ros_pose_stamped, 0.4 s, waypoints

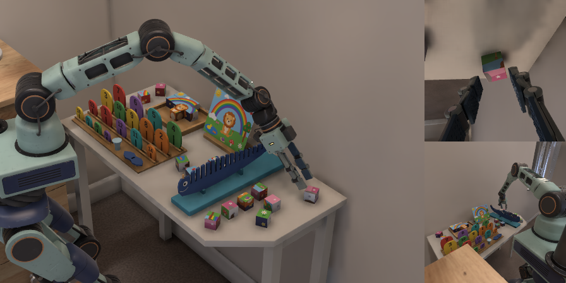R 721 -302 71, 36 -48 -80, 80 60 0, 44. Base. Camera -292 -1671 1312, 38 74 -55, 89 -45 1
pose: {position: {x: 0.7209, y: -0.3022, z: 0.0707}, orientation: {x: 0.426, y: 0.849, z: -0.140, w: 0.280}}
gripper: {position: 0.0440}
base: {forward: 0.0000, left: 0.0000, turn_left: 0.000}

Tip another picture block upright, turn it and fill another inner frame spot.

pose: {position: {x: 0.7194, y: -0.3016, z: 0.0511}, orientation: {x: 0.427, y: 0.848, z: -0.140, w: 0.281}}
